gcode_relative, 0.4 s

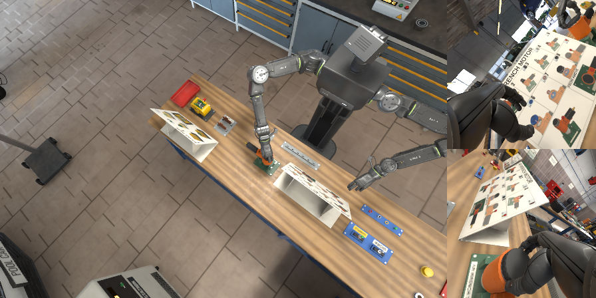R 534 -123 173, 0 0 -100, 59 81 0, 53, tips 12 6 104, 20 71 105, 5 71 105, -8 34 49, -18 33 44. L 413 341 217, 34 0 -94, -87 38 -31, 34, tips 12 -16 104, 20 -62 106, 6 -62 105, -9 -34 55, -18 -33 50. Base. Camera 967 95 1548, -20 -31 -93, -65 75 -12

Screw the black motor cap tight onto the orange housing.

T1 G91 G1 X-2.4 Y1.5 Z-0.8 A-0.5 B0.5 C-15.6 S37.7
T1 M100 (ring) 0.4 0.8 -1.6
T1 M100 (little) -0.4 1.0 -0.5
T2 G91 G1 X-0.1 Y0.5 Z-0.1 A0.0 B0.0 C0.0 S33.7
